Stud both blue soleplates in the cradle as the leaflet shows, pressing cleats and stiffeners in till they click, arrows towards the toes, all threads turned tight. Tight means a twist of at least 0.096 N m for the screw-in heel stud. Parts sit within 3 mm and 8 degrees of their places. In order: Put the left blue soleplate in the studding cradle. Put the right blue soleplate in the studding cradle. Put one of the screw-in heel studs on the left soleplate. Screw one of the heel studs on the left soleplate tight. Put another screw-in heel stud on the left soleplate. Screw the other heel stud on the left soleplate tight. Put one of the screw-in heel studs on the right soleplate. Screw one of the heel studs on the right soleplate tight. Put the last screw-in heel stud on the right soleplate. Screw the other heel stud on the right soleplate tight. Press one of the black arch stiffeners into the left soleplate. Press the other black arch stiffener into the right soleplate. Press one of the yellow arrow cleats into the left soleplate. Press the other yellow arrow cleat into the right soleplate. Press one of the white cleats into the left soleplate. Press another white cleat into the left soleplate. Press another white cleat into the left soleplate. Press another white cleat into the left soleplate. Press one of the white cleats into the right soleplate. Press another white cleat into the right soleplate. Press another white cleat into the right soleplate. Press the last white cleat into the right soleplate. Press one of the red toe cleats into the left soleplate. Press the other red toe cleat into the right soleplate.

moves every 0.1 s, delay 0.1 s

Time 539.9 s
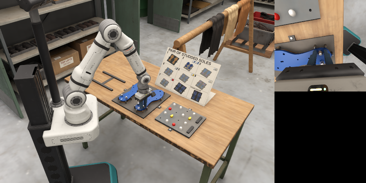C536 R510749546500600500446500416025e466609529

R500500500500439500500
R500500500500440500500
R500499500499440499500
R500499500499440499500
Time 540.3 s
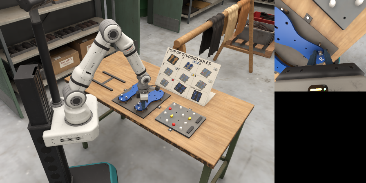C536 R510749546500600500526500404025e466609529

R500500500500439500500
R500500500500439500500
R500500500500440500500
R499500500499440499500
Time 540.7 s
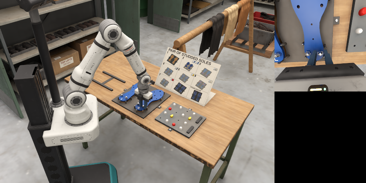C536 R510749546500600501590500455025e466609529

R500500500499443499475
R500500500500462500500
hold
R500500500500498500500
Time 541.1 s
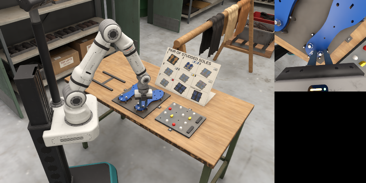C536 R510749546500600501600500508018e466609529

hold
hold
R500500500500504500500
R500500500500525500500
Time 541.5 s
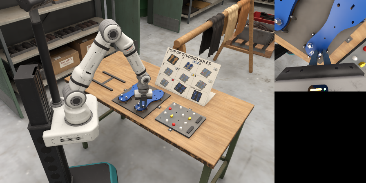C536 R510749546500600500600500506017e466609529

R500500500500547500500
R500500500500561500500
R500500500500563500500
R499500500501564500500
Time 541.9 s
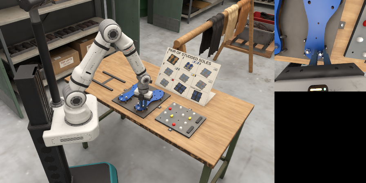C536 R510749546500600500584500446017e466609529

R499500500501564501500
R499500500501564501500
R499500500501564501500
R499500500501564500500
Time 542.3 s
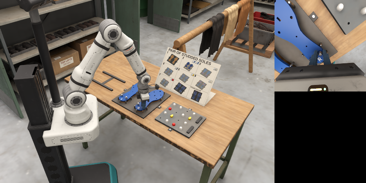C536 R510749546500600500512500401017e466609529

R499500501501564500500
R499500501501564500500
R499500501501564500500
R499500501502564500500
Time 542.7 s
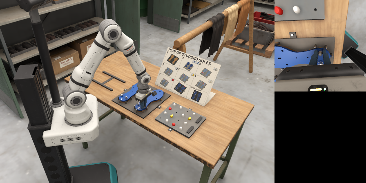C536 R510749546500600499423500436017e466609529

R499500501502562500500
R499500501501556500500
R499500501501547500500
R500500501501537500500
